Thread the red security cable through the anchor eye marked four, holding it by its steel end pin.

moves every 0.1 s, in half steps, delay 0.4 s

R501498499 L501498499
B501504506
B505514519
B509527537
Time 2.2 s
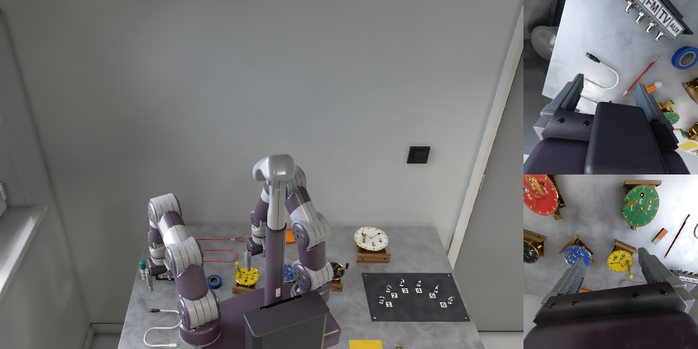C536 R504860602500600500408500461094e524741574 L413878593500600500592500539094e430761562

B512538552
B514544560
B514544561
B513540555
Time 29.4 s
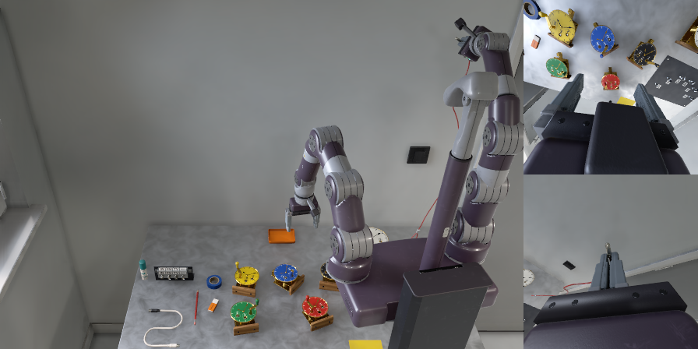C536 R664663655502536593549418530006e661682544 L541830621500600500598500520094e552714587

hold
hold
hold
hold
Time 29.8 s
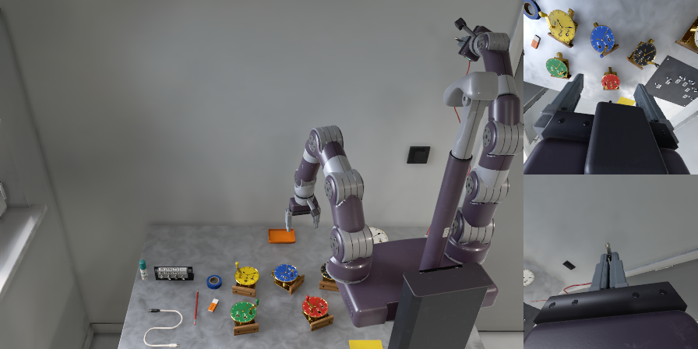C536 R664663655502536593549418530006e661682544 L541830621500600500598500520094e552714587

hold
hold
hold
hold
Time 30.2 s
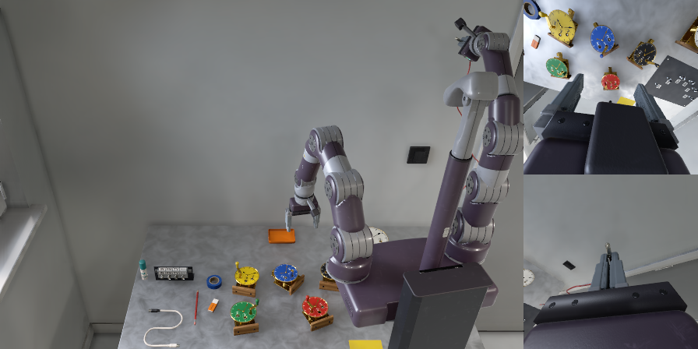C536 R664663655503536593549418530006e661682544 L541830621500600500598500520094e552714587

hold
hold
hold
hold
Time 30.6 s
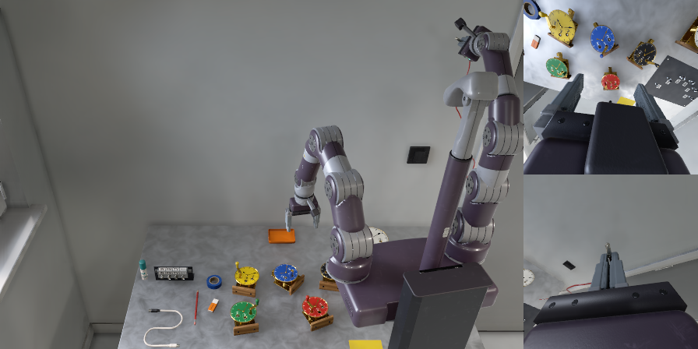C536 R664663655502536593549418530006e661682544 L541830621500600500598500520094e552714587

hold
hold
hold
hold
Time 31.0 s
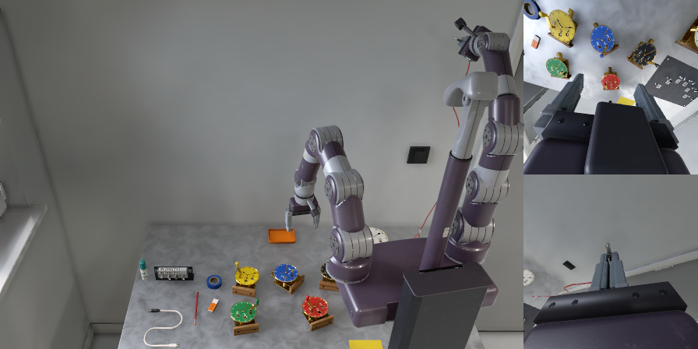C536 R664663655502536593549418530006e661682544 L541830621500600500598500520094e552714587

hold
hold
hold
hold
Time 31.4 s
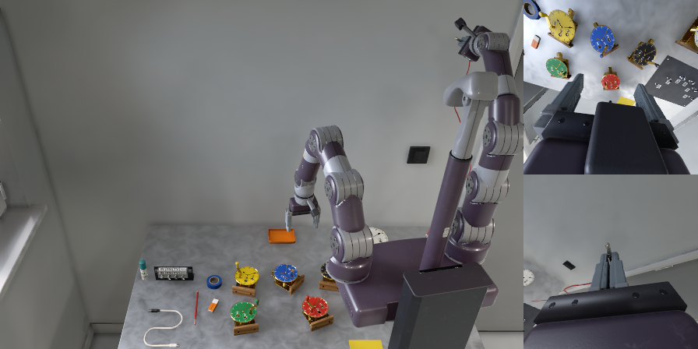C536 R664663655502536593549418530006e661682544 L541830621500600500598500520094e552714587

hold
hold
hold
hold
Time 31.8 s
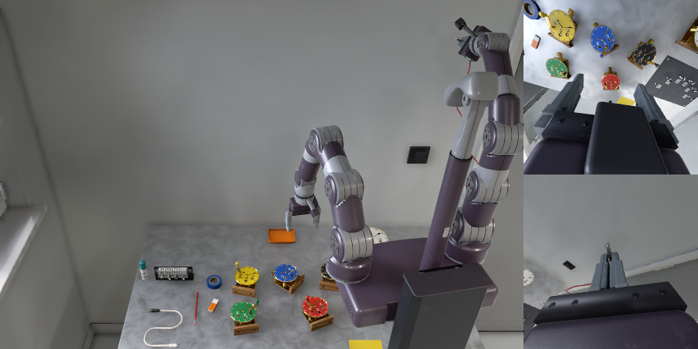C536 R664663655503536593549418530006e661682544 L541830621500600500598500520094e552714587

hold
hold
hold
hold
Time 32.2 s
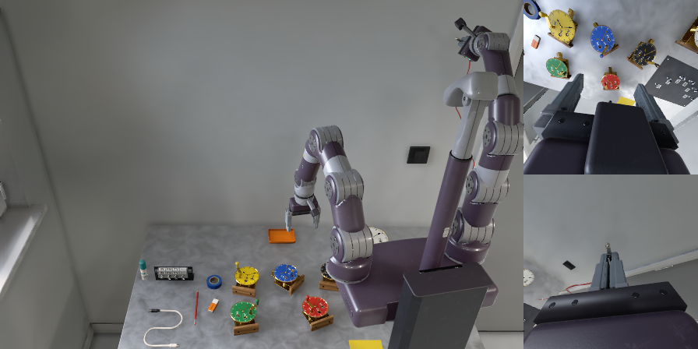C536 R664663655502536593549418530006e661682544 L541830621500600500598500520094e552714587

hold
hold
hold
hold
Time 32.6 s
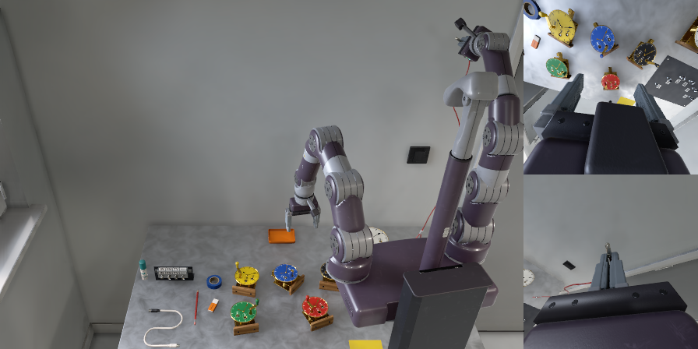C536 R664663655502536593549418530006e661682544 L541830621500600500598500520094e552714587

hold
hold
hold
hold
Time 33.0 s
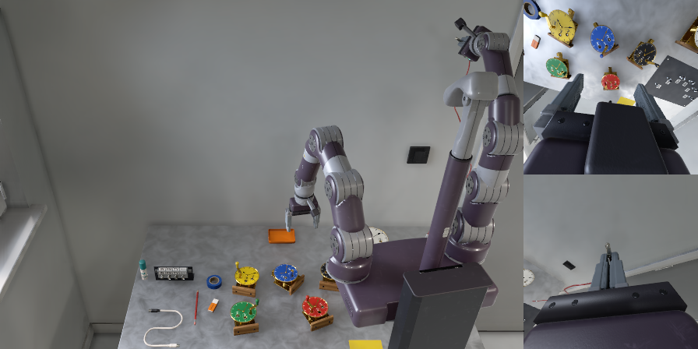C536 R664663655502536593549418530006e661682544 L541830621500600500598500520094e552714587

hold
hold
hold
hold
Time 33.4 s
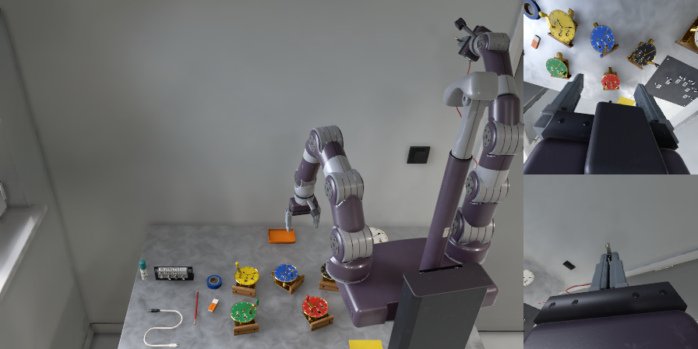C536 R664663655502536593549418530006e661682544 L541830621500600500598500520094e552714587

hold
hold
hold
hold
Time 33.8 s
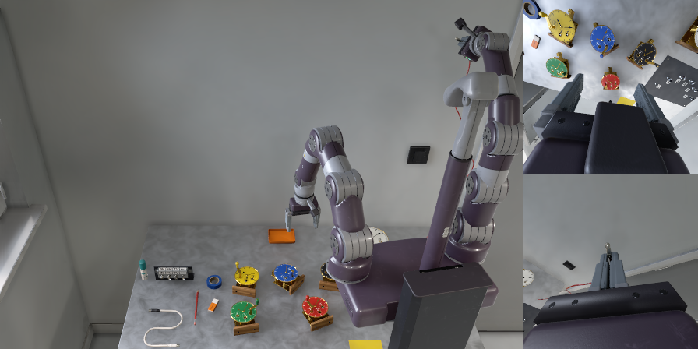C536 R664663655502536593549418530006e661682544 L541830621500600500598500520094e552714587

hold
hold
hold
hold
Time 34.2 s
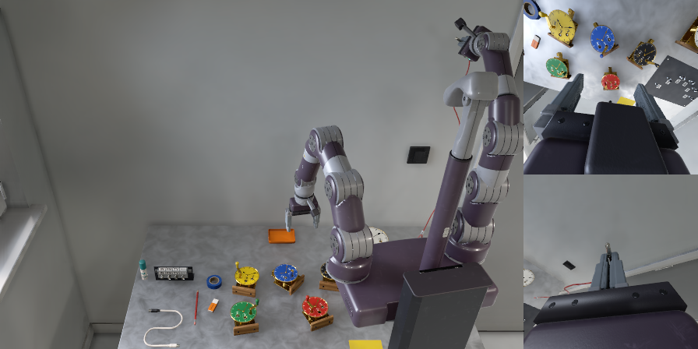C536 R664663655502536593549418530006e661682544 L541830621500600500598500520094e552714587

hold
hold
hold
hold
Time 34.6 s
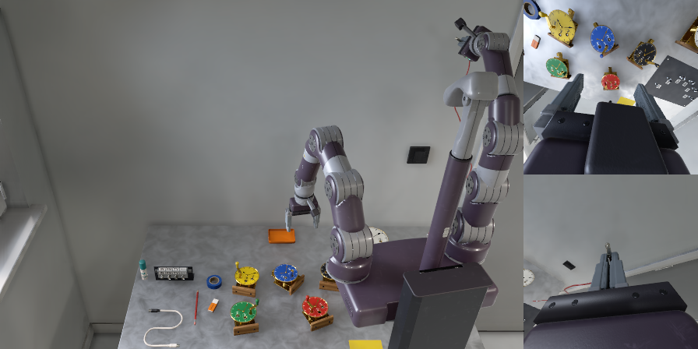C536 R664663655502536593549418530006e661682544 L541830621500600500598500520094e552714587

hold
hold
hold
hold
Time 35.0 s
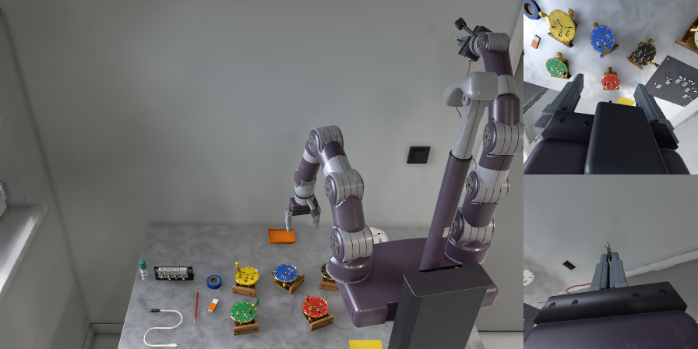C536 R664663655502536593549418530006e661682544 L541830621500600500598500520094e552714587

hold
hold
hold
hold
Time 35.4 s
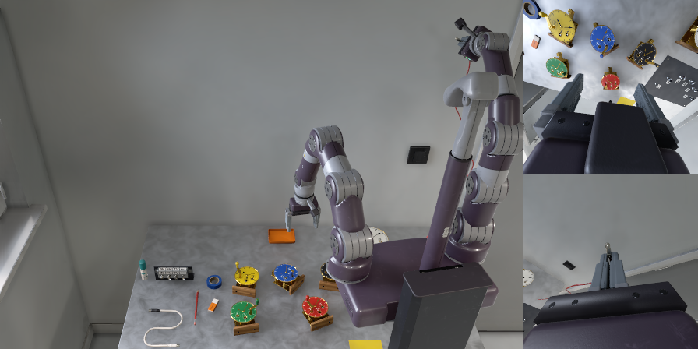C536 R664663655502536593549418530006e661682544 L541830621500600500598500520094e552714587

hold
hold
hold
hold
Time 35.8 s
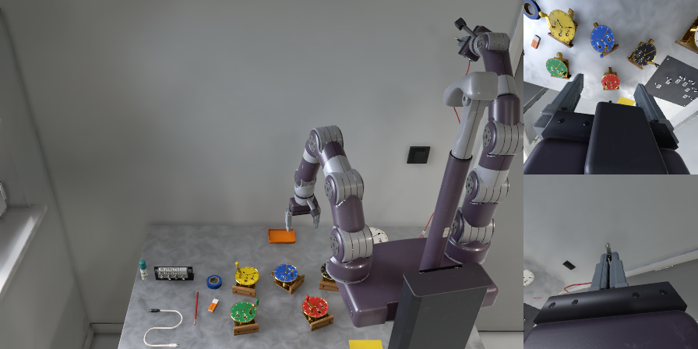C536 R664663655502536593549418530006e661682544 L541830621500600500598500520094e552714587

hold
hold
hold
hold
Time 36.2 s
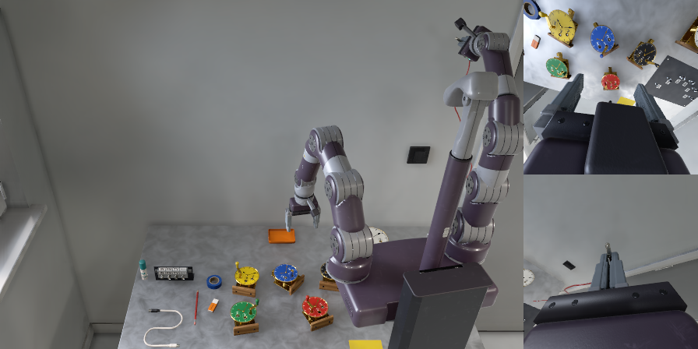C536 R664663655502536593549418530006e661682544 L541830621500600500598500520094e552714587

hold
hold
hold
hold
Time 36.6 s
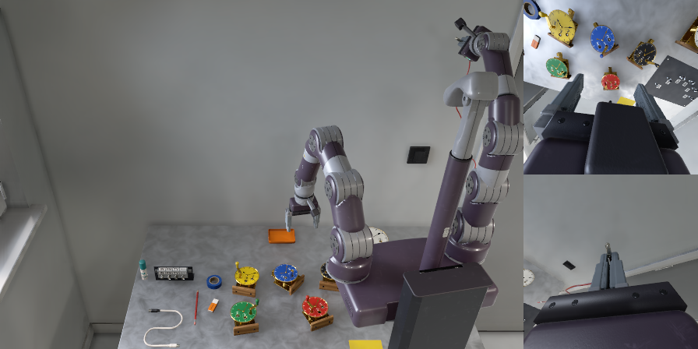C536 R664663655502536593549418530006e661682544 L541830621500600500598500520094e552714587

hold
hold
hold
hold
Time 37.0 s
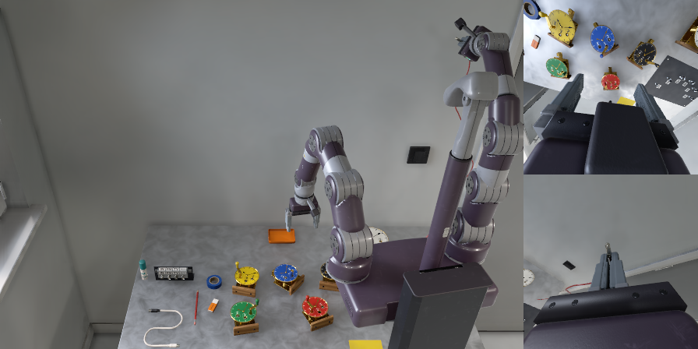C536 R664663655502536593549418530006e661682544 L541830621500600500598500520094e552714587

hold
hold
hold
hold
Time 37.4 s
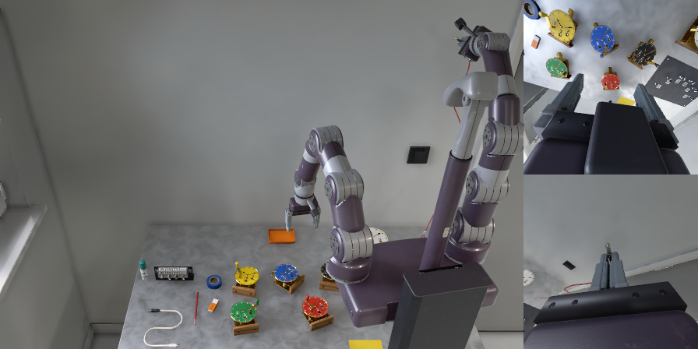C536 R664663655502536593549418530006e661682544 L541830621500600500598500520094e552714587

hold
hold
hold
hold
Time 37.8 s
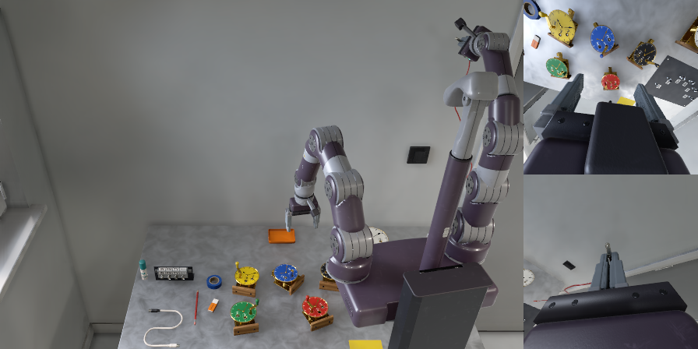C536 R664663655502536593549418530006e661682544 L541830621500600500598500520094e552714587

hold
hold
hold
hold
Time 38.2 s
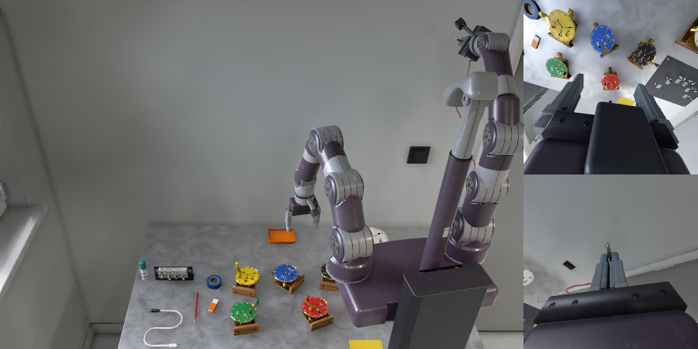C536 R664663655502536593549418530006e661682544 L541830621500600500598500520094e552714587

hold
hold
hold
hold
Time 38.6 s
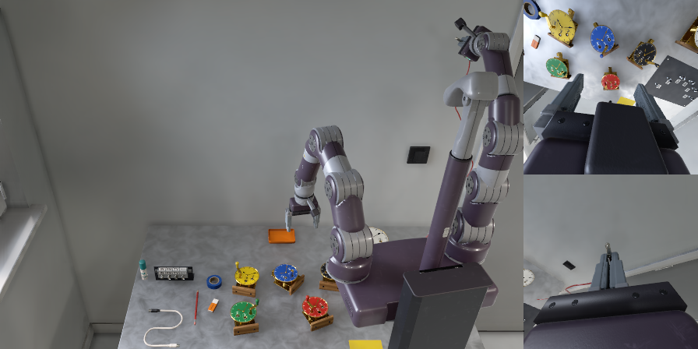C536 R664663655502536593549418530006e661682544 L541830621500600500598500520094e552714587

hold
hold
hold
hold
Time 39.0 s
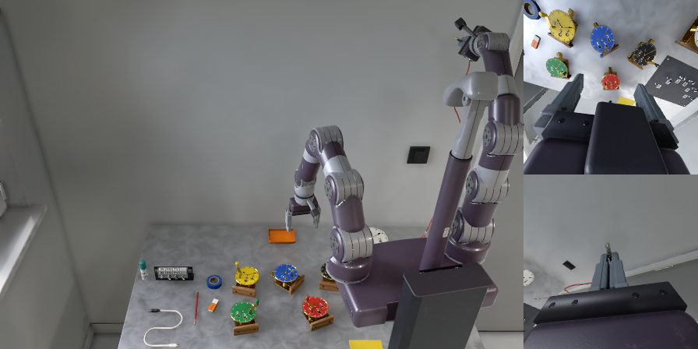C536 R664663655502536593549418530006e661682544 L541830621500600500598500520094e552714587

hold
hold
hold
hold
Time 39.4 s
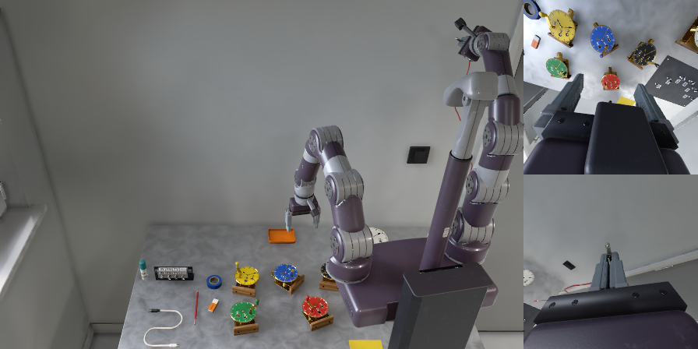C536 R664663655502536593549418530006e661682544 L541830621500600500598500520094e552714587

hold
hold
hold
hold
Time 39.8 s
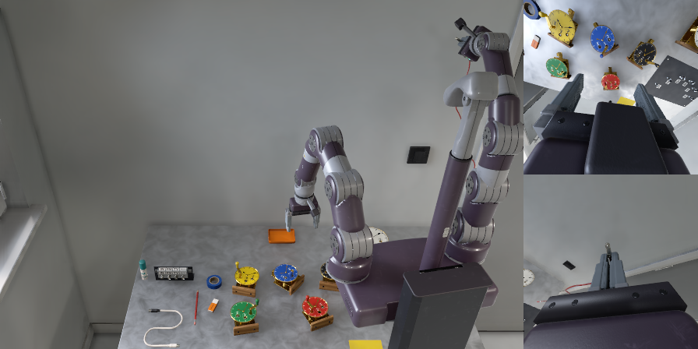C536 R664663655502536593549418530006e661682544 L541830621500600500598500520094e552714587

hold
hold
hold
R507514499496500496500
